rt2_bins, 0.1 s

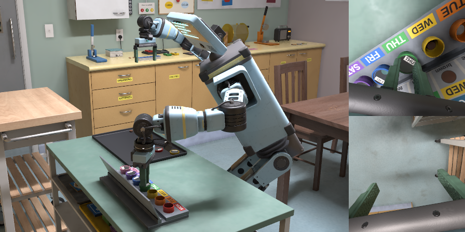R 524 -342 335, 1 0 -100, 76 65 1, 110. L 407 638 58, 0 1 -100, 18 98 1, 24. Base. Camera 223 1935 702, 6 -95 -29, -100 -6 0

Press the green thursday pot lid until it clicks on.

0 128 128 128 128 128 128 0 128 128 125 128 128 128 200 128 128 128
